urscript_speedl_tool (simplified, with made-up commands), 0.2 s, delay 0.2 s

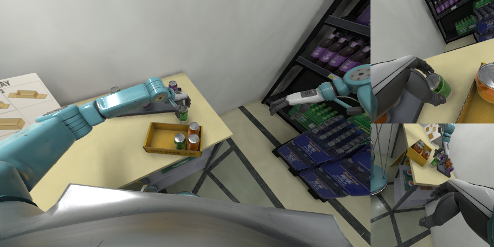R 431 427 339, 0 100 0, -94 0 34, 67, tips 15 6 125, 21 88 126, 4 88 125. L -10 488 415, 12 99 -6, -54 1 -84, 70, tips 15 -4 124, 21 -89 125, 4 -89 125. Base. Camera 1420, 0 83 56, 100 0 0

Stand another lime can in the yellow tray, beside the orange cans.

right: speedl(in_tool([0.000, 0.000, 0.000, 0.00, 0.00, 0.00]), a=5)
right: rq_move(77)
right: set_thumb([0.000, 0.000, 0.000])
right: set_index([0.000, 0.000, 0.000])
right: set_middle([0.000, 0.000, 0.000])
left: speedl(in_tool([-0.002, -0.001, -0.003, 0.00, -0.08, 0.03]), a=5)
left: rq_move(68)
left: set_thumb([0.000, 0.000, 0.000])
left: set_index([0.000, 0.000, 0.000])
left: set_middle([0.000, 0.000, 0.000])
set_base([0.000, 0.000, 0.00])
